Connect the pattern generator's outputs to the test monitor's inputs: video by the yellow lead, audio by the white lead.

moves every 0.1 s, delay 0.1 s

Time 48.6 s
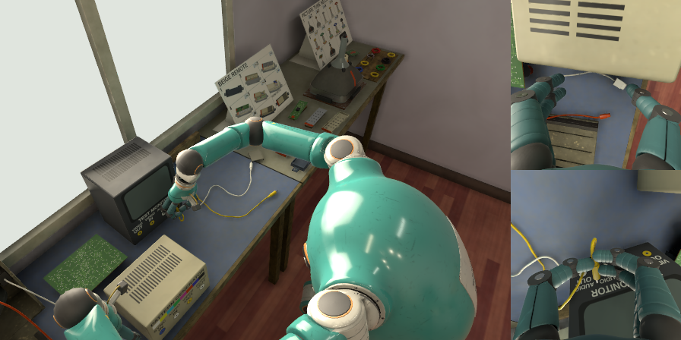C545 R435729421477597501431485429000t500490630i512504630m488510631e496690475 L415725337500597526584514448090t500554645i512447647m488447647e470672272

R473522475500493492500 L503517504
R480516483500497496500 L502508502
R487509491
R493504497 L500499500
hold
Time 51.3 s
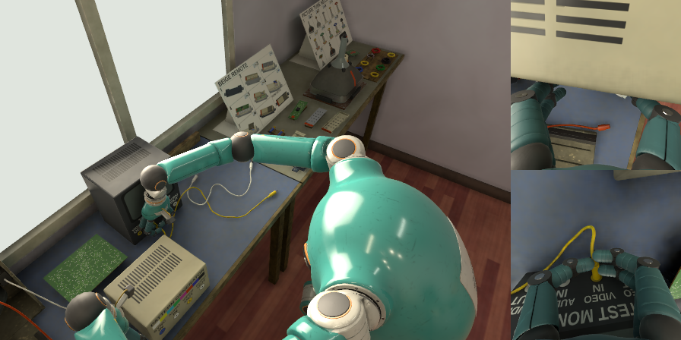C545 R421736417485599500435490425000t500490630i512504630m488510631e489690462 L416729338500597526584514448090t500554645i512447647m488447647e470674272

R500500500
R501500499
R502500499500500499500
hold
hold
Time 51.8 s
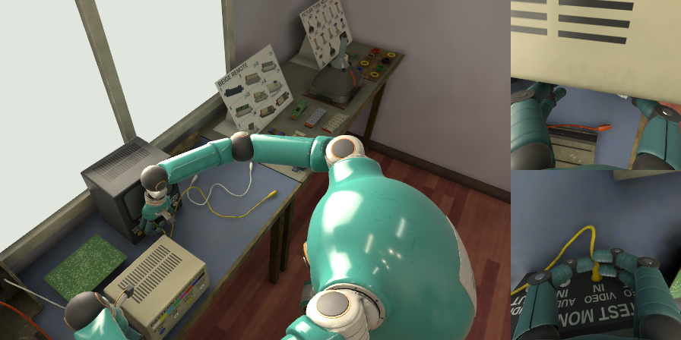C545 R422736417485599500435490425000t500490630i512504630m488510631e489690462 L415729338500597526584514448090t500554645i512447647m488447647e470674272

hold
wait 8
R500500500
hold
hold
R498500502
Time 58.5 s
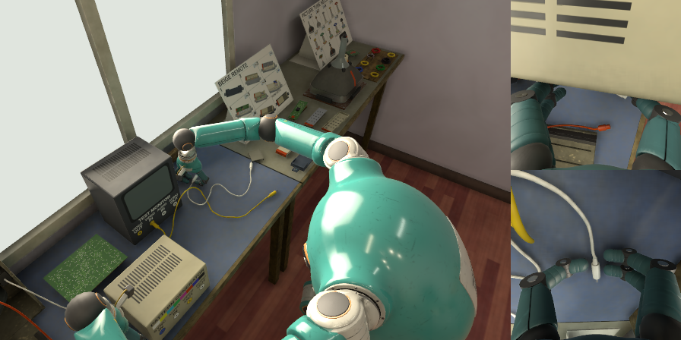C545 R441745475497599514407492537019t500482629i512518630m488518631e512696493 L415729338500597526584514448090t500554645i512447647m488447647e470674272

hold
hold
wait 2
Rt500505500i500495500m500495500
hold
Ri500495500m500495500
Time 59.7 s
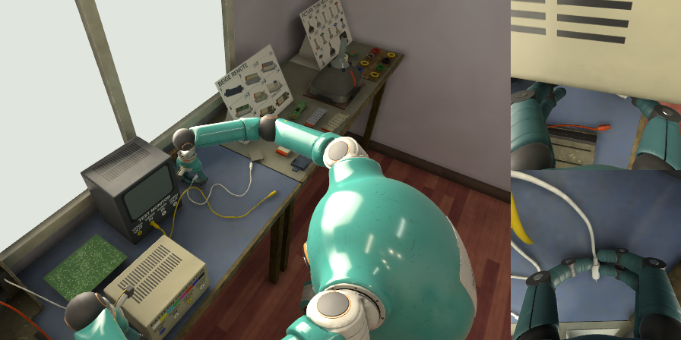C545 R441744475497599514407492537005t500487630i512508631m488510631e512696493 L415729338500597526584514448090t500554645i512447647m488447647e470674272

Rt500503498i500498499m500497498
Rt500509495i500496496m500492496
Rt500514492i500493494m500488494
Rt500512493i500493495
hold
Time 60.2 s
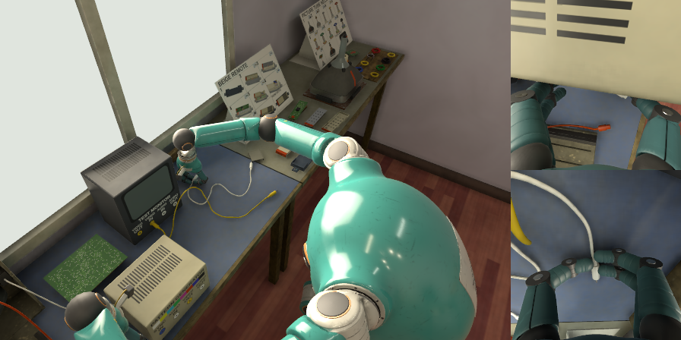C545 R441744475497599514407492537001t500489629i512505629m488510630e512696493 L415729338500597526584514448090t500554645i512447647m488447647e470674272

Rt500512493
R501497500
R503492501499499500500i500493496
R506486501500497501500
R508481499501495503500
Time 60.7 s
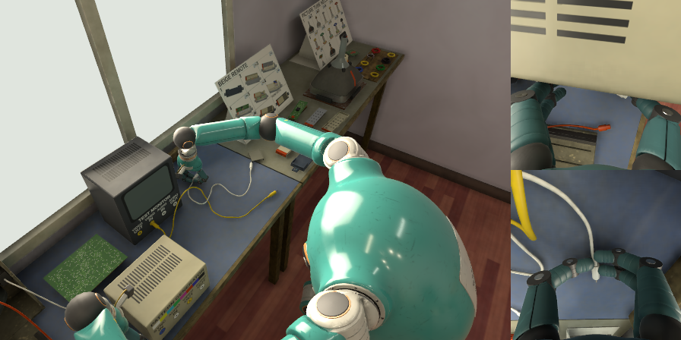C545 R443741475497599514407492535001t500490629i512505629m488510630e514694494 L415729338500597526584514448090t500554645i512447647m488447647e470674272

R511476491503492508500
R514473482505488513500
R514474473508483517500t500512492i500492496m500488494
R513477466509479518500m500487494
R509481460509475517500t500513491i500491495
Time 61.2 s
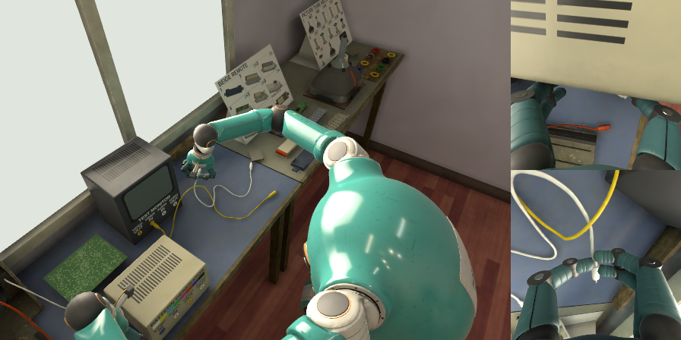C545 R449728464467592520406466507000t500490630i512505629m488509630e522691501 L415729338500597526584514448090t500554645i512447647m488447647e470674272

R504486455509473514500m500487493
R499492452508472506500t500514490i500491495m500487493
R493498451507471498500
R487504452505472489500
R484510456504474483500
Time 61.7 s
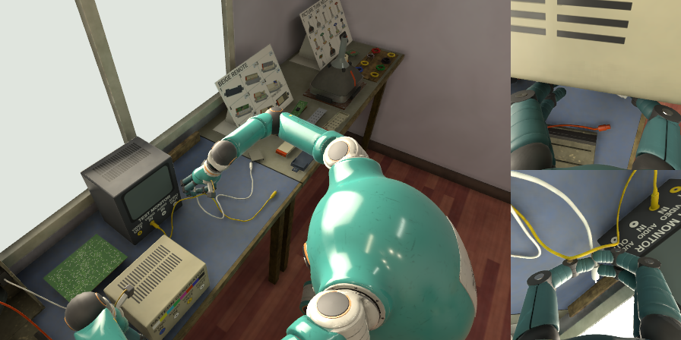C545 R447725438454588510419463455000t500489630i512504629m488509631e512692494 L415729338500597526584514448090t500554645i512447647m488447647e470674272

R481514461503476480500
R478517467502479480500
R478518475501483483500
R480518484501488488500
R485514494500493494500
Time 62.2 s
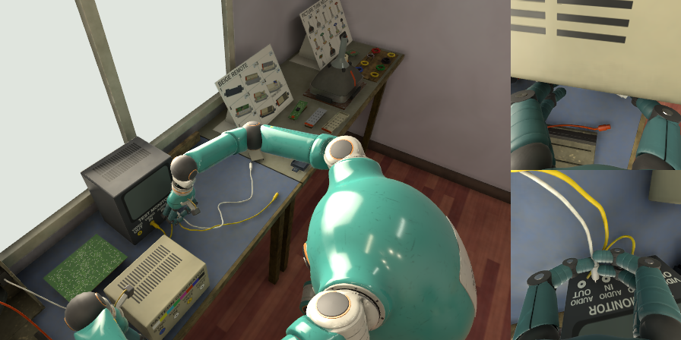C545 R437734422483599502432490427000t500489630i512504629m488509631e496692475 L415729338500597526584514448090t500554645i512447647m488447647e470674272

R490509500500496498500
R495506502
hold
hold
hold
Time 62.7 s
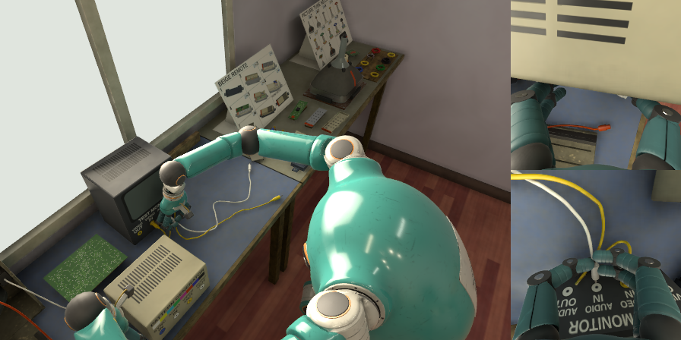C545 R434736422485599502435492424000t500489630i512504629m488509631e495693473 L415729338500597526584514448090t500554645i512447647m488447647e470674272

hold
hold
hold
hold
hold
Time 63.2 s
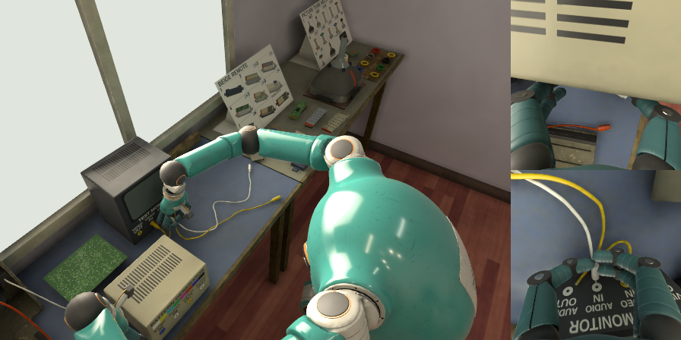C545 R434736422485599502435491425000t500489630i512504629m488509631e495693473 L415729338500597526584514448090t500554645i512447647m488447647e470674272

hold
R499500502501498501500
R498500503501497501500
R497500503501497501500
R496500504501497502500
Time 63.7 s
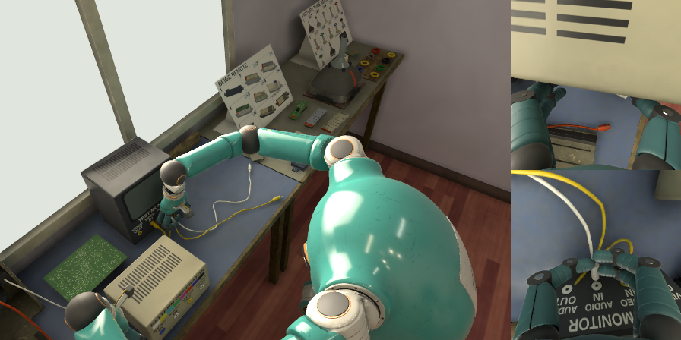C545 R433736423484599502438492422000t500489630i512504629m488509631e495692473 L415729338500597526584514448090t500554645i512447647m488447647e470674272

R496500504
R497500503
R496500503
R496500503
R495500504
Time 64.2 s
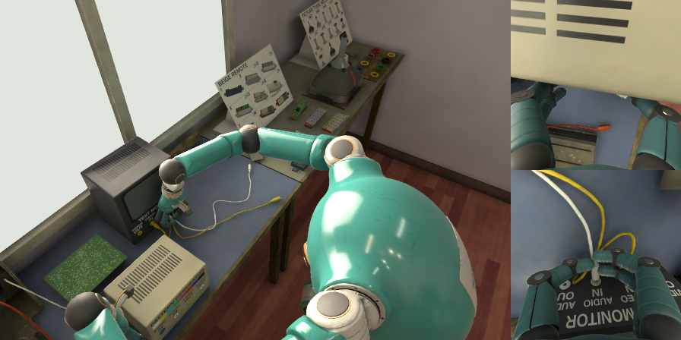C545 R431736425482598503439491421000t500489630i512504629m488509631e495692474 L415729338500597526584514448090t500554645i512447647m488447647e470674272

R495500504
R495500504501499500500
R495499505
R494499506
R494500505500501501500
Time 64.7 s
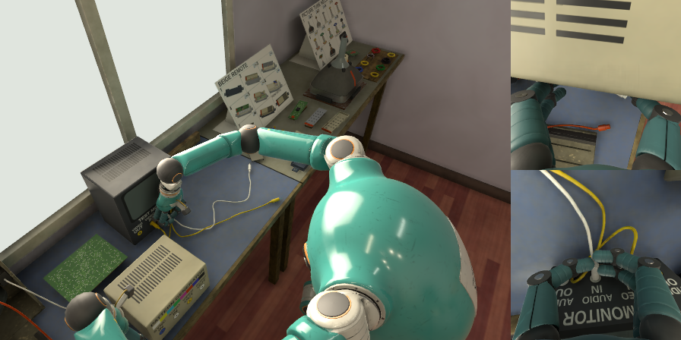C545 R429737427483598503440492420000t500489630i512504629m488509631e495692473 L415729338500597526584514448090t500554645i512447647m488447647e470674272

R495499504
hold
hold
hold
hold
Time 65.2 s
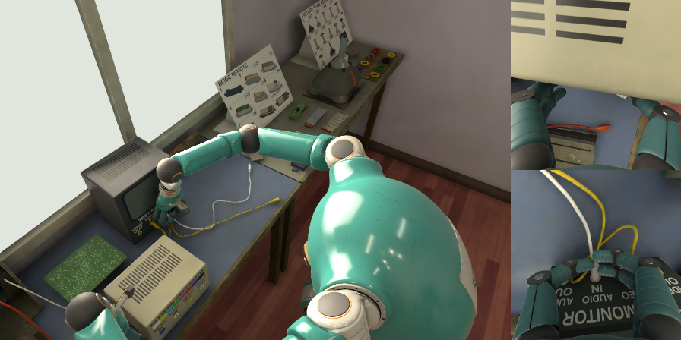C545 R429737427482598503440492421000t500489630i512504629m488509631e495692473 L416729338500597526584514448090t500554645i512447647m488447647e470674272

R497499503e500495502
R498499502500500500500
R500499500
R501499499
R502499499
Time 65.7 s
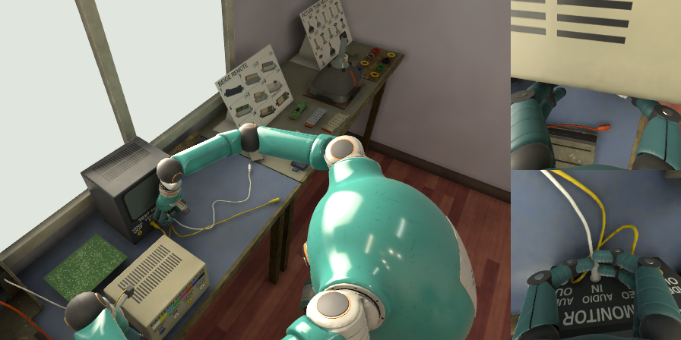C545 R429737427482598503440492421000t500489630i512504629m488509631e495691474 L415729338500597526584514448090t500554645i512447647m488447647e470674272

hold
R501500499
hold
hold
hold
R499500500t500513491i500493495m500488493
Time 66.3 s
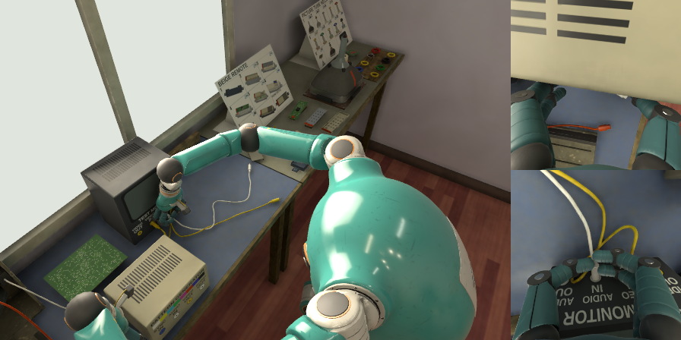C545 R430736427482598503440492421000t500489630i512504629m488509631e495691474 L415729338500597526584514448090t500554645i512447647m488447647e470674272

R498500502t500505495i500501498m500496496 L500500500500499500500
Rt500496499i500510501m500505499 L500500500500498500500
Rt500492501i500511501m500509500 L500500500500497500500
Rt500491501i500513502m500509500 L500500500500497500500
R499499501t500492501i500508501 L500500500500497500500
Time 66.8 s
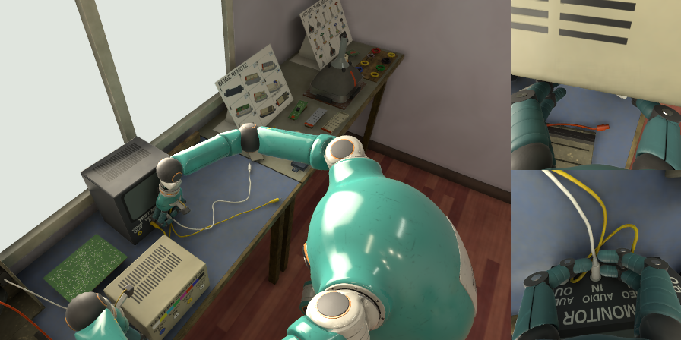C545 R429736427482598503440492421014t500483630i512514630m488515630e495691474 L415729338499597526586514451090t500554645i512447647m488447647e470674272

R501495499t500496499i500504500m500502500 L500500499500496500500
R503490498t500500499 L500500499500496500500
R508487496500500505500 L500500500500496500500
R513488495499500510500i500499500 L499500500500497500500
R517491495499500514500 L500500500500497500500
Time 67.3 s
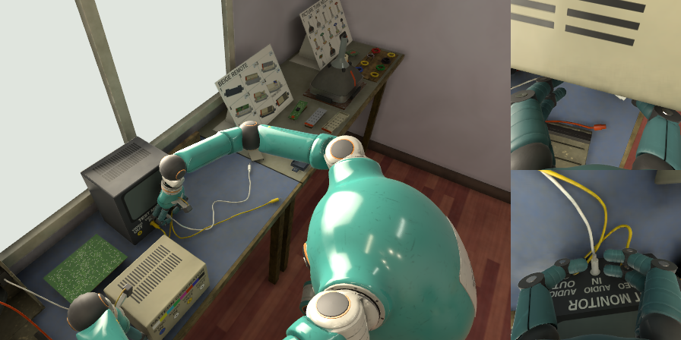C545 R432732425475597503441487421020t500481629i512518630m488518630e497690477 L415729338497597526589514457090t500554645i512447647m488447647e471674271

R517494495499500514500 L500500500500497500500
R515497495499500510500
R511498496500500506500 L500500500500499500500
R506499498500500503500
hold
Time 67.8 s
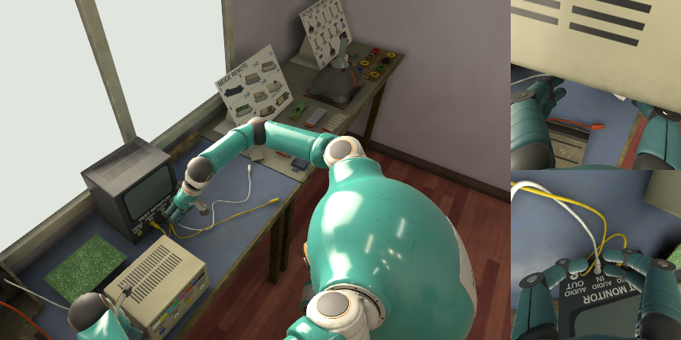C545 R439729423459591502444476421019t500481629i512517630m488518630e502692484 L415729338497597526591514460090t500554645i512447647m488447647e471674271

R500500500
hold
L500501500
R500498500
R500494500e500499498 Le500497501
R499490500e501498497 L500501500e501493501
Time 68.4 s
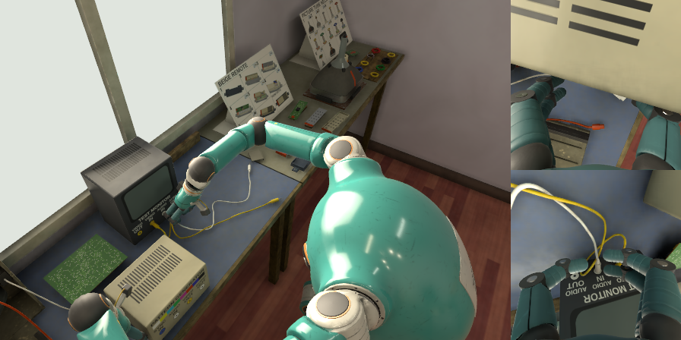C545 R439728423459591502444476421019t500481629i512517630m488518630e502692483 L415729338497597526591514460090t500554645i512447647m488447647e471673271

R499487500e502494496 Le501492501
R500485500e503491497 L501502500e501491502
R500482501e503488497 Le501490502
R500481501e503486497 Le501489503
R500480500500500501500e503483497 Le501488504
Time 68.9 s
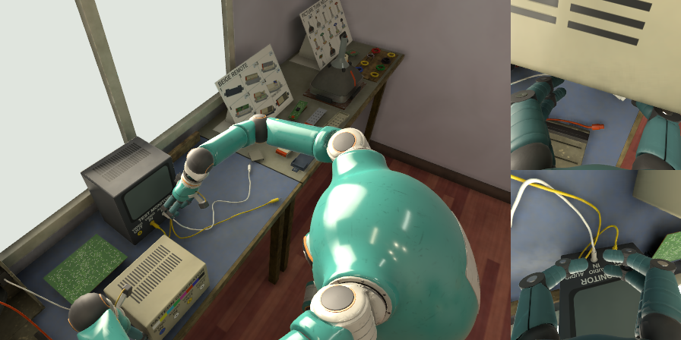C545 R439719423459591502444476421019t500481629i512517630m488518630e503686481 L415729338497597525591514460090t500554645i512447647m488447647e471668272

R500480500e504482497 Le502488504
R501481500e504482496 Le502488505
R500481500e504483495 Le502488505
R500485500e504485495 Le502489505
R500487500e504487496 L501500501e502490505
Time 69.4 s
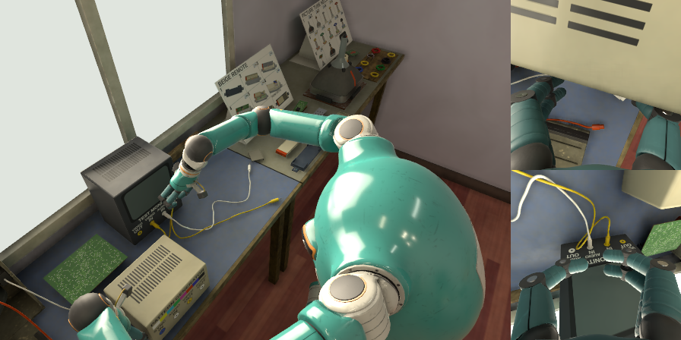C545 R439708423458591502444476421019t500481629i512517630m488518630e506677480 L415730337497597525591514460090t500554645i512447647m488447647e473661274

R501490500500500499500e503491496 L500499501e502492504
R501494500e503495496 L500498501e502495503
Re502500497 Le501497501
R500501500
hold
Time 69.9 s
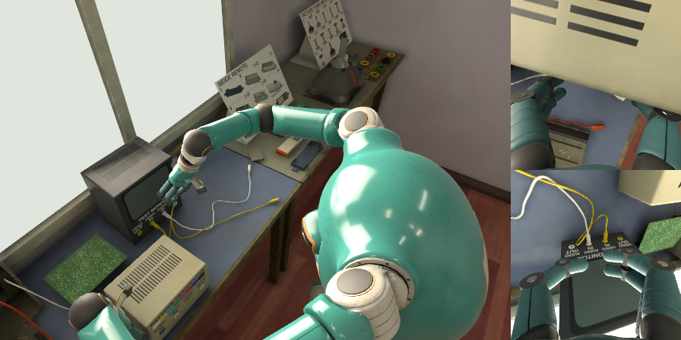C545 R439706423459591502444476421019t500481629i512517630m488518630e507675478 L415730338497597525591514460090t500554645i512447647m488447647e473659276

hold
hold
hold
R506500502500502500500
R513502505500504500500
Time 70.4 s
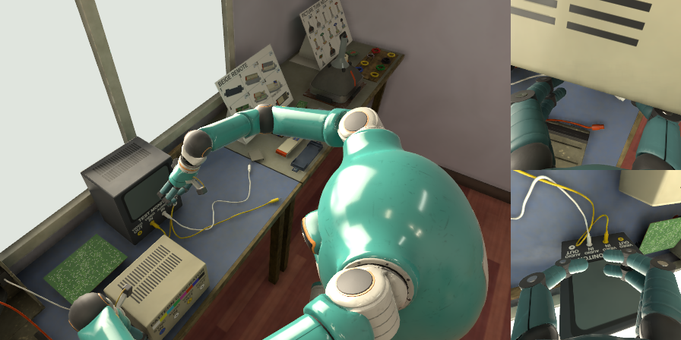C545 R440706423459591502443476421019t500481629i512517630m488518630e508675478 L415730338497597525590513460090t500554645i512447647m488447647e473659276

R522505508500509501500
R531508511499515502500
R538511513498522505500e518509516
R542513514497528506500e518499519
R542514514496532506500e514490518
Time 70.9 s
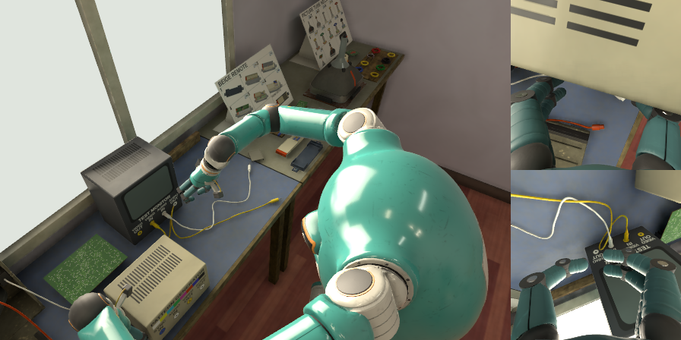C545 R457711430456589513422470445019t500481629i512517630m488518630e516678486 L415729338497597525590514460090t500554645i512447647m488447647e473659276

R540513514494534506500e510487515
R538514513492535504500e508488513 L500499500
R536514513490534502500e507487511
R534513512489534501500e507485511 Lt500501501
R533514512489534499500e508483511
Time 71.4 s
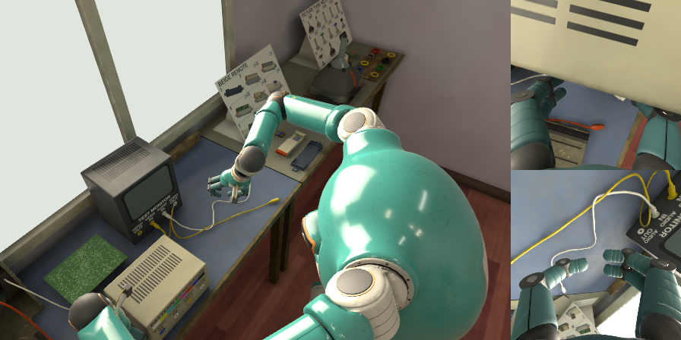C545 R478719437463589526408460506019t500481629i512517630m488518630e521671493 L415729338497597525591514460090t500554646i512447647m488447647e473659276

R532514512489533496500e511488511
R532514513488533494500e517498512 Lt500501500
R533515513489533493500e522506513 Lt500501499
R533516514490533492500e526506514
R533518514490532492500e529504515
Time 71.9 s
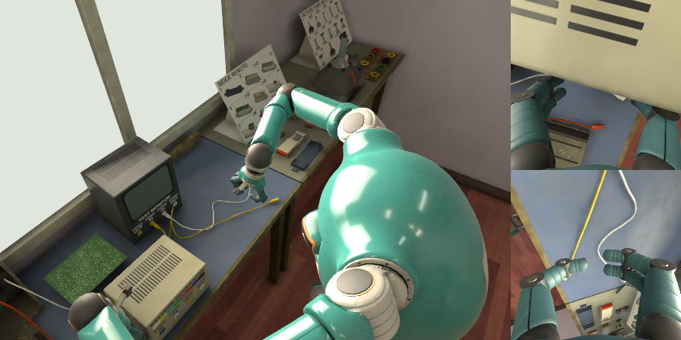C545 R497727444489597522428477566019t500481629i512517630m488518630e531670500 L415729338497597525591514460090t500554646i512447647m488447647e473658276

R534520514491531491500e531502515
R530519512493526493500e528500511
R524518510496520495500
R518516507498512497500
R511511505499506499500
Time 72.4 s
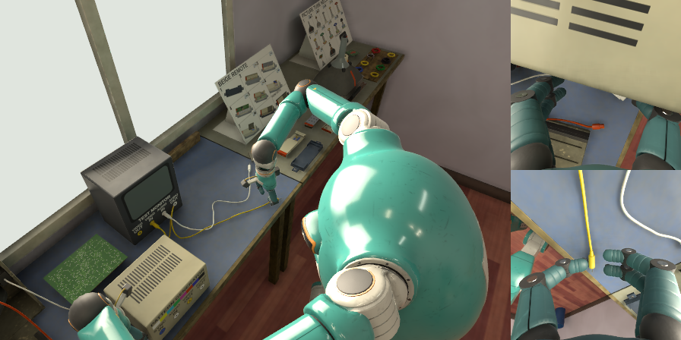C545 R512737450508599512461492592019t500481629i512517630m488518630e545670506 L415729338497597525591514460090t500554645i512447647m488447647e473659276

R505506502
hold
hold
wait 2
R500502499
R500504498
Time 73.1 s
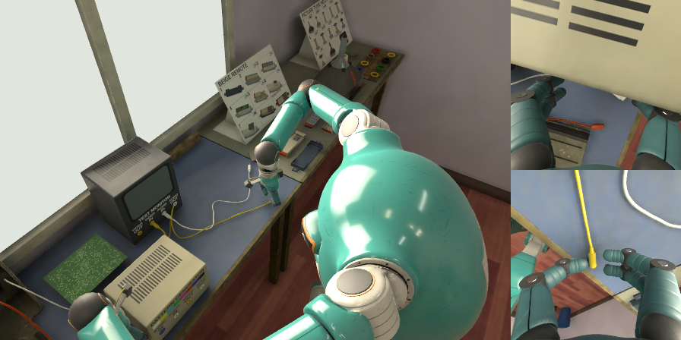C545 R513739450509599511463493593019t500481629i512517630m488518630e546671507 L415729338497597525591514460090t500554645i512447647m488447647e473659276

R500505498500501500500
R500505499
R500505499
R500505499 Lt500500499
R500505499
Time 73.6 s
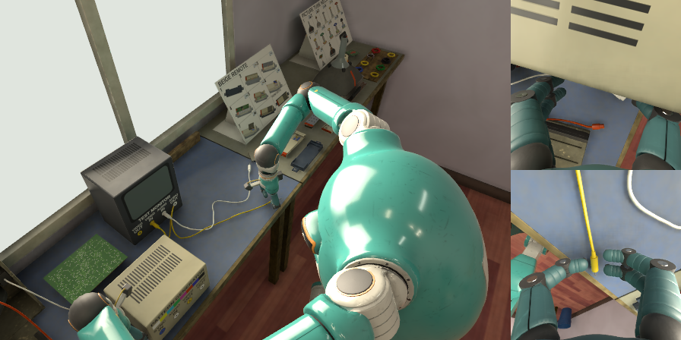C545 R513741449509599511464493593019t500481629i512517630m488518630e546673506 L415729338497597525591514460090t500554645i512447647m488447647e473659276

R500505500
R500505500 Lt500500501
R500505500 Lt500500501
R500505500
R500505500
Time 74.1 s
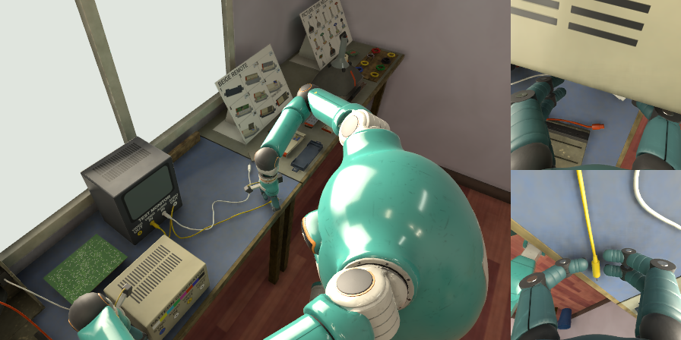C545 R513744449509599511464493593019t500481629i512517630m488518630e546675506 L415729338497597525591514460090t500554645i512447647m488447647e473659276

R500505500
R500500500t500500501
R500499501t500500502
hold
hold
